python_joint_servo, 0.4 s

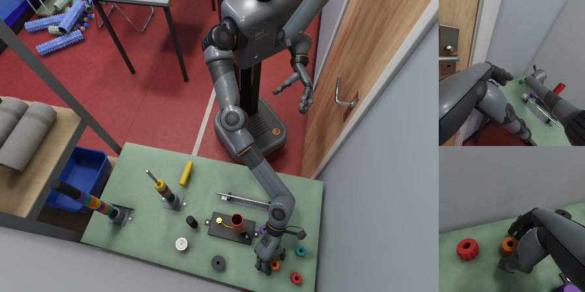R joints 57 30 -50 30 18 -54 123, 803 -427 28, 50 6 -86, 11 -99 0, 51, tips 17 13 124, 27 82 125, 6 80 125, -13 41 67. L joints 151 35 -113 144 -146 59 33, 381 -99 265, 24 -83 -50, -97 -26 -3, 96, tips 17 13 122, 29 -106 124, 6 -107 125, -18 -107 121. Torso joints 581. Base. Camera 787 -549 1051, -43 16 -89, 49 87 -8
right.servo_j([0.992, 0.529, -0.877, 0.529, 0.315, -0.950, 2.143])
right.gripper.move(0.051)
right.move_thumb(0.017, 0.013, 0.124)
right.move_index(0.027, 0.082, 0.125)
right.move_middle(0.006, 0.080, 0.125)
right.move_ring(-0.013, 0.041, 0.067)
left.servo_j([2.632, 0.616, -1.964, 2.509, -2.547, 1.021, 0.572])
left.gripper.move(0.096)
left.move_thumb(0.017, 0.013, 0.122)
left.move_index(0.029, -0.106, 0.124)
left.move_middle(0.006, -0.107, 0.125)
left.move_ring(-0.018, -0.107, 0.121)
torso.move(0.581)
base.move(0.000, 0.000, 0.000)

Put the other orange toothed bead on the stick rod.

right.servo_j([0.988, 0.534, -0.875, 0.537, 0.314, -0.952, 2.143])
right.gripper.move(0.047)
right.move_thumb(0.017, 0.017, 0.124)
right.move_index(0.027, 0.078, 0.125)
right.move_middle(0.006, 0.077, 0.125)
